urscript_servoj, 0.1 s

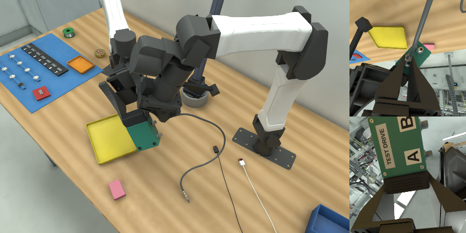R joints 53 -20 152 -45 105 23, 320 2 203, 78 62 4, -58 71 40, 60. L joints 45 1 86 69 84 0, 274 59 200, 20 -36 -91, 74 67 -10, 12. Camera 621 315 719, -54 -35 -77, -56 83 2
servoj([0.9264, -0.3410, 2.6520, -0.7830, 1.8250, 0.4011]) # right
rq_move(52) # right
servoj([0.7862, 0.0122, 1.5097, 1.2082, 1.4579, -0.0049]) # left
rq_move(215) # left

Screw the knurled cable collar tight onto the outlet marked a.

rq_move(86) # right
servoj([0.7742, 0.0931, 1.3994, 1.2960, 1.4526, -0.0296]) # left
rq_move(249) # left
